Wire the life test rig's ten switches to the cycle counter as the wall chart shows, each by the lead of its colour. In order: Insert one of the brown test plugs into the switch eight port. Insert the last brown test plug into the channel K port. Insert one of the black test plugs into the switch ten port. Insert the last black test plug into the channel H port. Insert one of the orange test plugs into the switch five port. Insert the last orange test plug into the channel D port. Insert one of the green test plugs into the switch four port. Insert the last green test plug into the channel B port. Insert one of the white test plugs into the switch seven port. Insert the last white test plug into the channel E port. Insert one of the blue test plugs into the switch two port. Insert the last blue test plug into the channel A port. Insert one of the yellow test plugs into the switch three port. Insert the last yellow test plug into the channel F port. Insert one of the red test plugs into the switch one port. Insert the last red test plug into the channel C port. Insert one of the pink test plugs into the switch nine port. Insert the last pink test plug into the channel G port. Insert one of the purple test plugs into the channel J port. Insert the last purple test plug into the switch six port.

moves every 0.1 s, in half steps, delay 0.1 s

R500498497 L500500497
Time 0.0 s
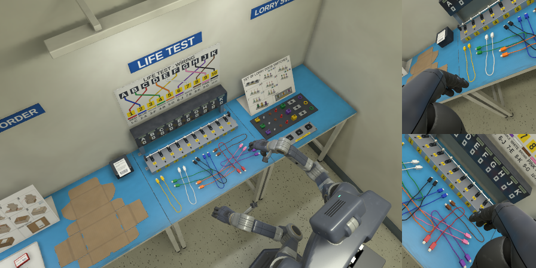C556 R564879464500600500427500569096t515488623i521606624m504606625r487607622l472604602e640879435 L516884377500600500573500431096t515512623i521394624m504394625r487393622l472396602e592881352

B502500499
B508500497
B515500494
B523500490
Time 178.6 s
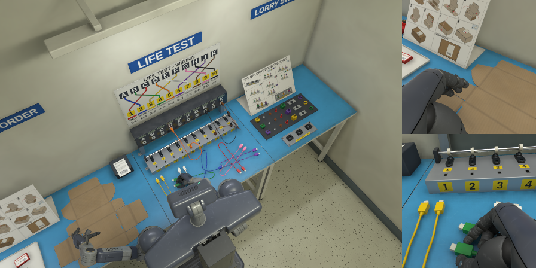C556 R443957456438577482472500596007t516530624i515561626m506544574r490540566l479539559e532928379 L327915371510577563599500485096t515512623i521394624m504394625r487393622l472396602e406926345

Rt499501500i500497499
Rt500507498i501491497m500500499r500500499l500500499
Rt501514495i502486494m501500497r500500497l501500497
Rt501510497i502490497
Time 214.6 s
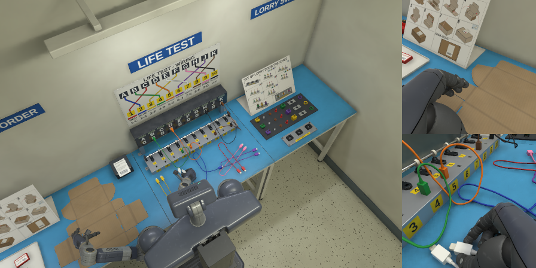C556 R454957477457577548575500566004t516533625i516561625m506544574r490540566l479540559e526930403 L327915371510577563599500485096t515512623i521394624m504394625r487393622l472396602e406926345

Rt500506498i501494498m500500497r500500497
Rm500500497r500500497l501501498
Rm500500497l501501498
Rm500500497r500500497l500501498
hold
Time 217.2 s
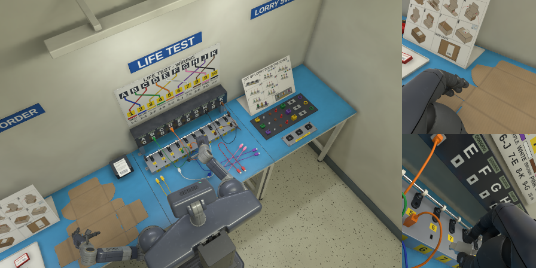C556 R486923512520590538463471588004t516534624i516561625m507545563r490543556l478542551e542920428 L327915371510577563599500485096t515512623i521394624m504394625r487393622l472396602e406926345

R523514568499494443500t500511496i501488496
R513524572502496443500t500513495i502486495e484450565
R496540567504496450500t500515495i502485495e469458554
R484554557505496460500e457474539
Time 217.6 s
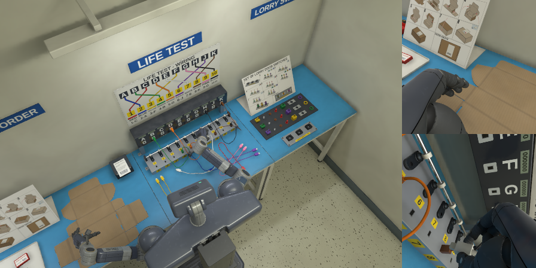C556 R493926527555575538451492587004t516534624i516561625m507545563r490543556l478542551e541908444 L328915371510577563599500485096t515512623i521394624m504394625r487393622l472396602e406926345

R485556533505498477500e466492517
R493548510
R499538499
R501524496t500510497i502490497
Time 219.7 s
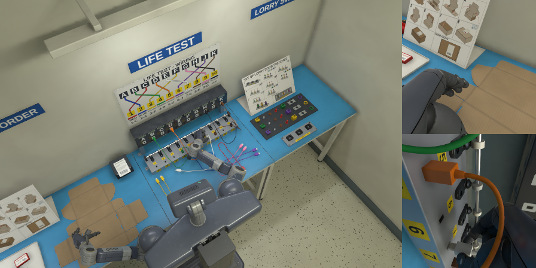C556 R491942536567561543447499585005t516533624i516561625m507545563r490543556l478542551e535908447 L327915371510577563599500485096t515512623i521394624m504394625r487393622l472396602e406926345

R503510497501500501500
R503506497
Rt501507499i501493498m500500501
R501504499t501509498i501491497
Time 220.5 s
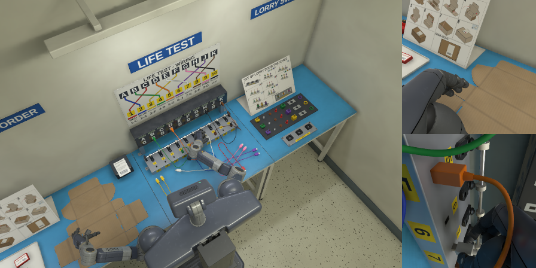C556 R490944535566561544446498584004t515534624i515561625m507545563r490543556l478542551e535908446 L327915371510577563599500485096t515512623i521394624m504394625r487393622l472396602e406926345

R508506497503500503500t505530487i506470486m500500501
R510510496507500504500t505530486i506470485
R508518494509500506500i506469485m500500499
R510524493510502507500
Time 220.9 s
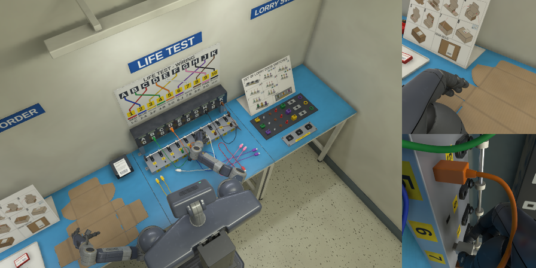C556 R491945535565560547446493584002t515536624i516561625m507545563r490543556l478542551e536910445 L327915371510577563599500485096t515512623i521394624m504394625r487393622l472396602e406926345

R513528493511502508500i506469485
R513534493510500507500
R513538493507502507500t505529487
R514538494504502507500
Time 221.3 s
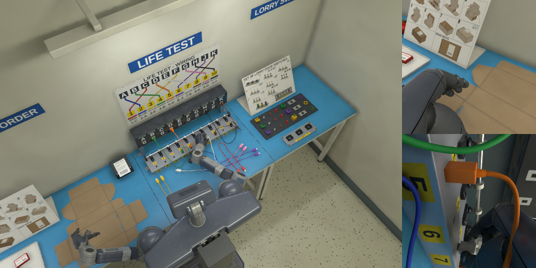C556 R491946534562558553447481582001t511538622i515563625m507545563r490543556l478542551e537913440 L327915370510577564599500485096t515512623i521394624m504394625r487393622l472396602e406926345

R513536496
R513532498494502500500
hold
hold
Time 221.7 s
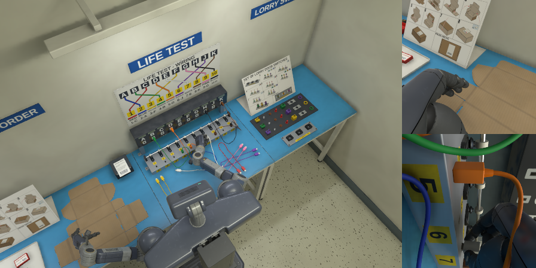C556 R491948534560558555447477582000t507541621i515566626m507545563r490543556l478542551e538914439 L327915370510577563599500485096t515512623i521394624m504394625r487393622l472396602e407926345

hold
hold
R508514500486502494500t507515494i504475491
R503506503476502488500t502504499i501494499
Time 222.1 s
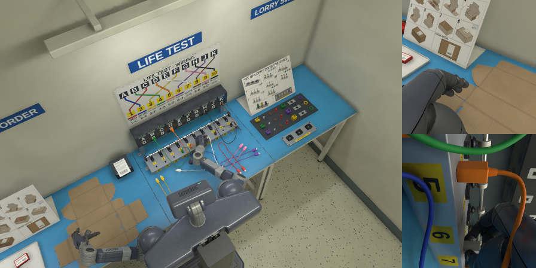C556 R491949534561558554447479582000t507542621i515566626m507545563r490543556l478542551e538914439 L327915371510577563599500485096t515512623i521394624m504394625r487393622l472396602e406926345

R500500506474502486500t500499500i500501500e485474536
R499496507476500488500t499499500i500503500
R500498506486500492500t499499499i500504500
R500500503494500497500t499499499i500505500
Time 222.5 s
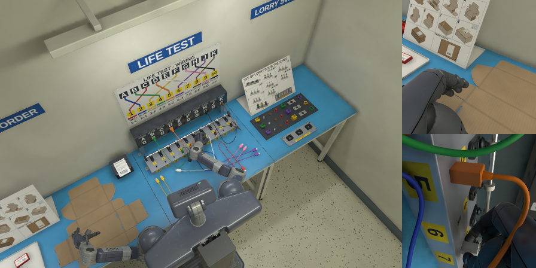C556 R491948535567561544447498584004t507537622i515567626m507545562r490543556l478542551e535910445 L327915371510577563599500485096t515512623i521394624m504394625r487393622l472396602e406926345

hold
Ri500505500
hold
R501500499t500502499i501503501
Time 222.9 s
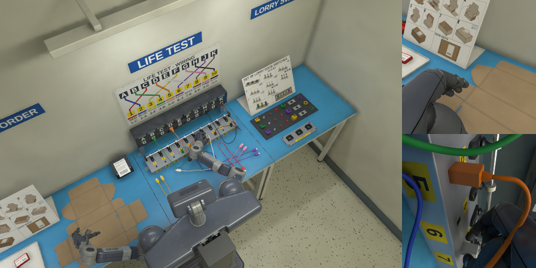C556 R491948535567561543446499584008t507535622i514571625m507545562r490543556l478542551e534909446 L327915371510577563599500485096t515512623i521394624m504394625r487393622l472396602e406926345

R500500497
R490496490t500503499
R480490483i501501500
R479472476
R484452468t502496501i500496499m500499503r500499502l500499501
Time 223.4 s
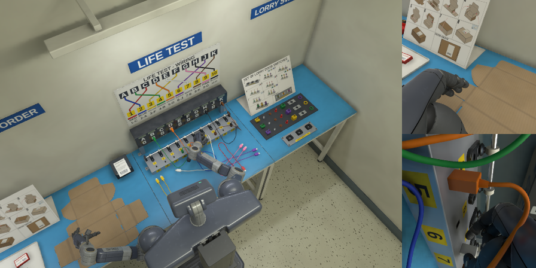C556 R489947533567561543446499584006t507537621i515573626m507545562r490543556l478542551e534909446 L328915371510577563599500485096t515512623i521394624m504394625r487393622l472396602e406926345

R504432456494506506500t505493502i500495499m500499507r500500504l500500503
R525422446486512511500t506492503i500495499m500498507r500499505l500499504e523496500
R536434440475516523500t505494503i500497500m500499507r500499503l501497504
R532454439466520531500t503496502m500500502r500497504l501498504
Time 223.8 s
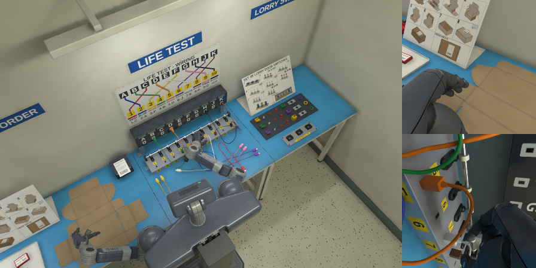C556 R488933524565566538450501586009t511532623i515568625m507543568r490543560l478541554e536909445 L327915371510577563599500485096t515512623i521394624m504394625r487393622l472396602e406926345

R505472441462522536500t502498501i499498500m500500502r500498503l501499504
R477486444462520539500m499500502r500498503
R461494448465518541500i500499500r500500502
R458496451469516546500r500500502l500500501
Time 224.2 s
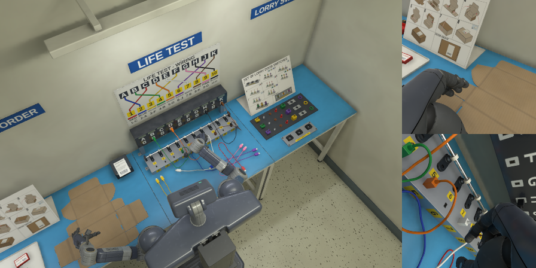C556 R489927510547588509461512591011t514528625i515566625m507542572r490540564l479539559e535910444 L328915371510577563599500485096t515512623i521394624m504394625r487393622l472396602e406926345

R459498454475514548500m500501501e489516483
R457502455479514550500m500501501e493522473
R456504457486518551500m500501501e492534456
R456504457493520552500
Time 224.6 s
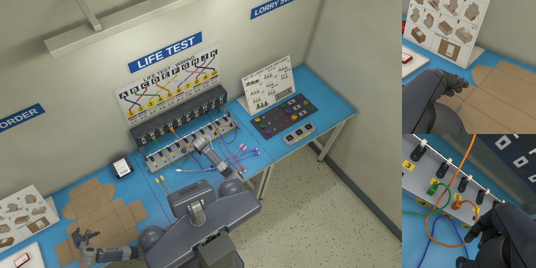C556 R477928499512598487466517592012t514528625i515566626m506543573r490540566l479539560e532914441 L327915371510577563599500485096t515512623i521394624m504394625r487393622l472396602e406926345

R454506455498522551500
R454510455500526548500
R453516454505530547500
R451522452506534545500
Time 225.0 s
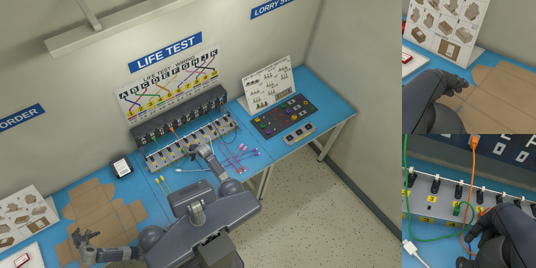C556 R465929489471595486477508597012t514528625i515566626m506543574r490540566l479539560e530924424 L327915371510577563599500485096t515512623i521394624m504394625r487393622l472396602e406926345

R453538451505536541500
R456554454505534538500
R471562469503524528500
R489562486500514514500
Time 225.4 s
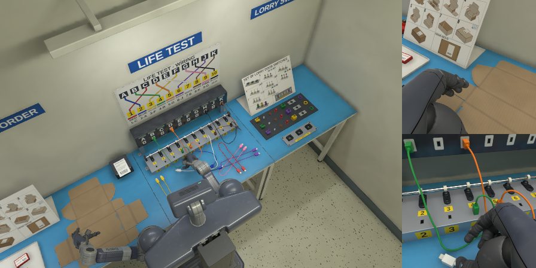C556 R453937479441581502503500600012t514528625i515566626m506543574r490540566l479539560e525930395 L327915371510577563599500485096t515512623i521394624m504394625r487393622l472396602e406926345

R500550497500506506500
R503536500
R503518500
hold
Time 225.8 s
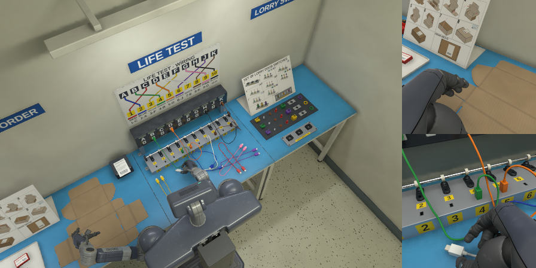C556 R451948478436576506509500600012t514528625i515566626m506543574r490540566l479539560e524930385 L327915371510577563599500485096t515512623i521394624m504394625r487393622l472396602e406926345

hold
R492510511500502500500
R480522520500504500500
R486528514
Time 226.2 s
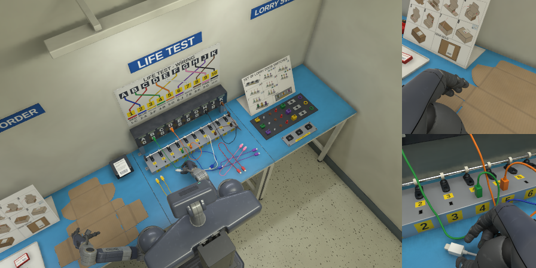C556 R450949479436576506510500600012t514528625i515566626m506543574r490540566l479539560e524930386 L327915371510577563599500485096t515512623i521394624m504394625r487393622l472396602e406926345

R496528504
R503522500
R501516499
R497508500
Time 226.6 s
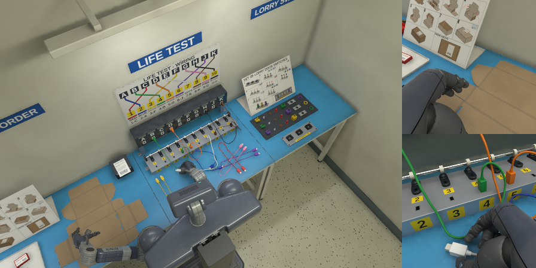C556 R448956481436577507511500599012t514528625i515566626m506543574r490540566l479539560e524930389 L327915371510577563599500485096t515512623i521394624m504394625r487393622l472396602e406926345

R492502500
R492500500
R492500500
hold
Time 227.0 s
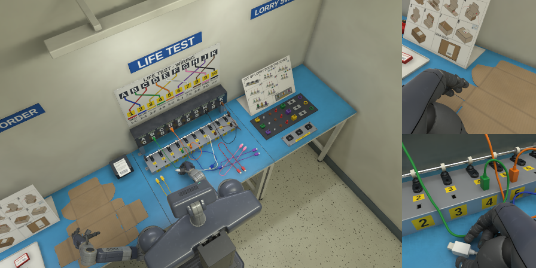C556 R446957481436577507511500599012t515528625i515566626m506543574r490540566l479539560e525930390 L327915371510577563599500485096t515512623i521394624m504394625r487393622l472396602e406926345

hold
Rt500499500
hold
Rt500504500i500495500
Rt500505500
Ri500494500
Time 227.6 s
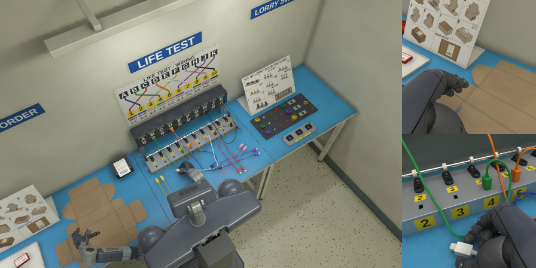C556 R445957481436577507511500599008t515530625i515563626m506543574r490540566l479539560e525930391 L327915371510577563599500485096t515512623i521394624m504394625r487393622l472396602e406926345

Rt500505500i501494500
Rt500501499i500497499
Rt500508498i501492497m500500499r500501499l500500499
Rt501514496i502487495m500500497r500500497l501500497
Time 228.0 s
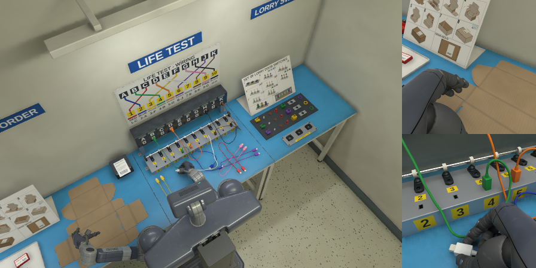C556 R445957481436577507511500599006t515531625i516560626m506543574r490540566l479539560e525930391 L327915371510577563599500485096t515512623i521394624m504394625r487393622l472396602e406926345

Rt500510497i501491497
Rt500508498i501494498m500500497r500500497
Rm500500497r500500497l501500497
Rm500500497
Ri501493498m500500497r500500497
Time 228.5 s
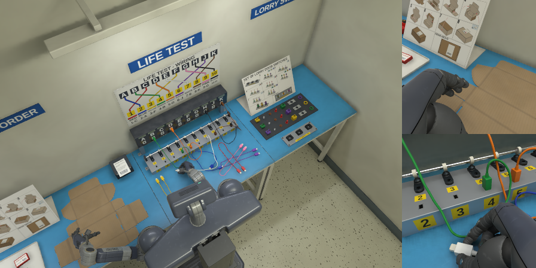C556 R445957481436577507511500599005t516532624i516560625m506544570r490540562l479539556e525930391 L327915371510577563599500485096t515512623i521394624m504394625r487393622l472396602e406926345

Rm500500497r500501497l500500498
R503498500
R503486500m500500497l500501498
R503470500
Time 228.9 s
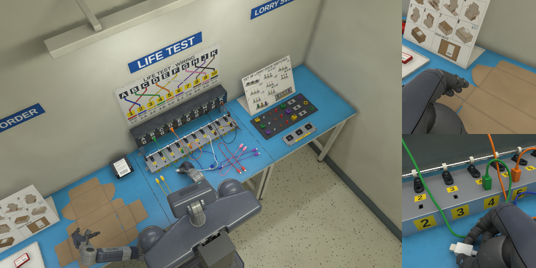C556 R445956481436577507511500599005t515532624i516560625m506544567r491540558l479539553e525930391 L327915371510577563599500485096t515512623i521394624m504394625r487393622l472396602e406926345

R503450500499500501500m500501498r499501499l500501499
R506430503493504504500
R513412507478512514500
R520404511463518523500t501508498i501492498m500500499r500502499l500501499
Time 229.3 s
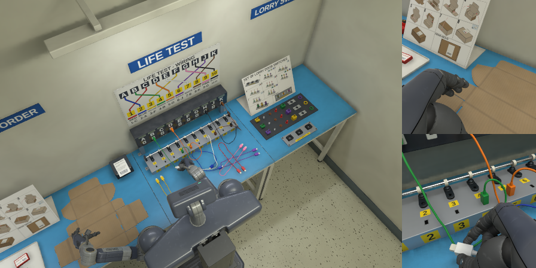C556 R446944482434575505514505599005t515532624i516560625m506545564r490541557l479540552e525930394 L327915371510577563599500485096t515512623i521394624m504394625r487393622l472396602e406926345

R524410518458522526500t501510497i502490497e509490588
R529424525455522529500t501512496i502488496e511484586
R534440536454522530500t501514495i502487495m500500499e509482576
R539454546455524529500t502515495i502485495r500500499
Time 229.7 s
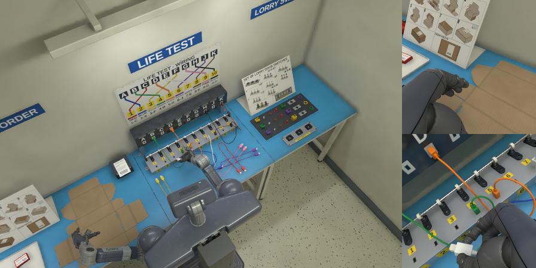C556 R451925486420559496525540588004t515533624i516560625m506545563r490543556l478541551e527928411 L327915371510577563599500485096t515512623i521394624m504394625r487393622l472396602e406926345

R542470552455524529500t502513496i502487496
R543480556455522529500t501508498i501492498
R542488558455522529500t501507498i501493498
R539494560455524529500i501492497
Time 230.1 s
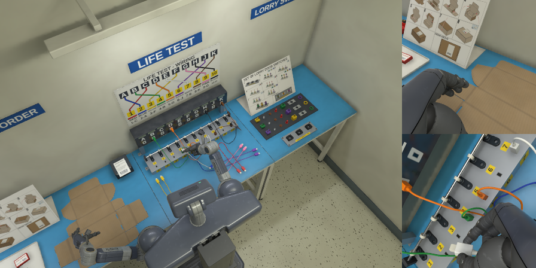C556 R459918498408538495526573563005t515533624i516560626m506545563r490543556l478541551e528924424 L327915371510577563599500485096t515512623i521394624m504394625r487393622l472396602e406926345

R532496565456524527500t501509497i501490496
R523498570456524527500t501508498i501492497
R505502575455524529500t501510497i501491497
R488506581456524527500t502512497i502489497
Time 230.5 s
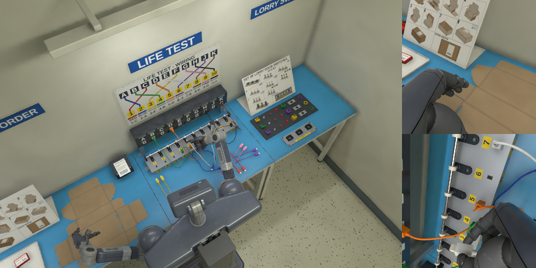C556 R465917514401515503516594529005t515533624i516560625m506545563r490543556l478541551e528919434 L327915371510577563599500485096t515512623i521394624m504394625r487393622l472396602e406926345

R473508582461522523500t502513496i502487496
R465506578466518520500t502515495i502485495e478448560
R468502561482510513500t502516495i503483494
R475500543
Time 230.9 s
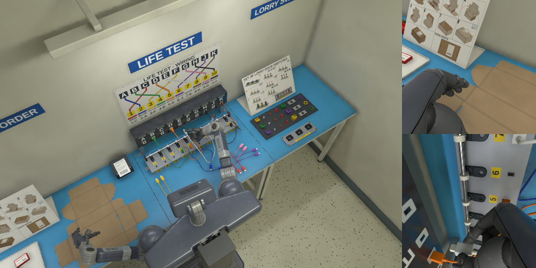C556 R459917532401500515500600500004t515533624i516560625m506545563r490543556l478541551e524909447 L327915371510577563599500485096t515512623i521394624m504394625r487393622l472396602e406926345

R482500530501502499500
R487500519
R494500509t502511497i501489496
Rt501506499i500493498
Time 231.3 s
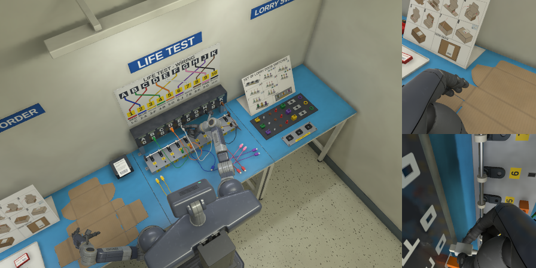C556 R455918539401500516500600500004t515533624i516560625m506545563r490543556l478541551e520902453 L327915371510577563599500485096t515512623i521394624m504394625r487393622l472396602e406926345

Rt501506498
hold
Rm500500501
R500498503496502499500
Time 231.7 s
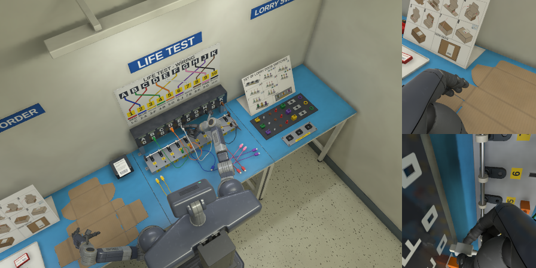C556 R455918539401500516500600500005t515533624i516560626m506545563r490543556l478541551e520902454 L328915371510577563599500485096t515512623i521394624m504394625r487393622l472396602e406926345

R497498509493504496500
R494498509
R496496507499500499500
hold
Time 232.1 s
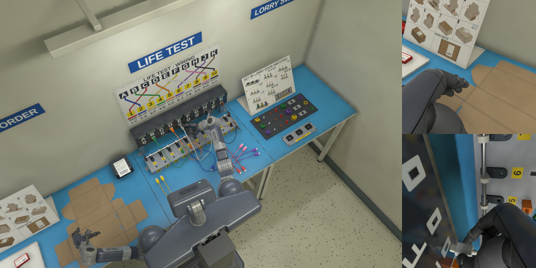C556 R454918541402503518502600497005t515533624i516560626m506545563r490543556l478541551e519899455 L327915371510577563599500485096t515512623i521394624m504394625r487393622l472396602e406926345

hold
hold
hold
R499498499499502499500
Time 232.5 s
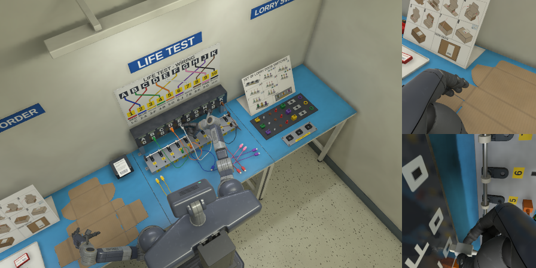C556 R453917541402503517502600497005t515533624i516560626m506545563r490543556l478541551e519898456 L328915371510577563599500485096t515512623i521394624m504394625r487393622l472396602e406926345

R496498501497502497500
R494496506497502497500
R496496507497500497500
hold
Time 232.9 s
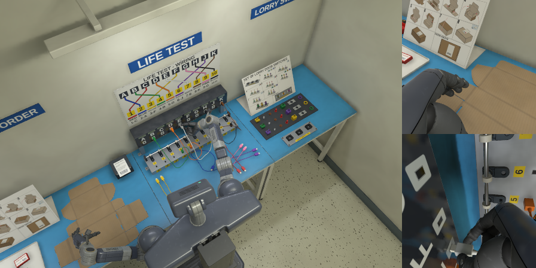C556 R453917542402505519504600494005t515533624i515560626m506545563r490543556l478541551e518897457 L327915371510577563599500485096t515512623i521394624m504394625r487393622l472396602e406926345

Rt502508498i501492497r500500501
Rt503510498i502490497
Rt503511497i502488496r500501500
R499498501t503514496i502486495m500500499
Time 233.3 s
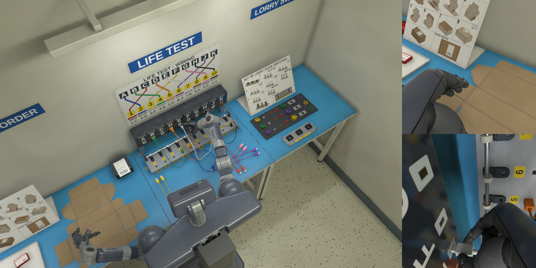C556 R452917543402505518504600494004t515533624i516560625m506545564r490543557l478541551e518896458 L328915371510577563599500485096t515512623i521394624m504394625r487393622l472396602e406926345

R496498504496500499500t503515495i502484494
R494496506494502497500t503516495i503483494
R496496504
Rt504515495
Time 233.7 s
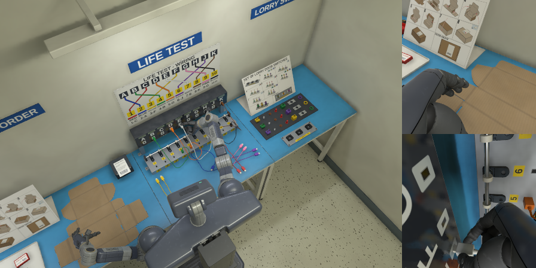C556 R452917543402507519506599491004t514534624i516560625m507545563r490544556l478541551e517893459 L328915371510577563599500485096t515512623i521394624m504394625r487393622l472396602e406926345

R497496503500500500500
hold
hold
R493494504496500499500t505519493i503480492
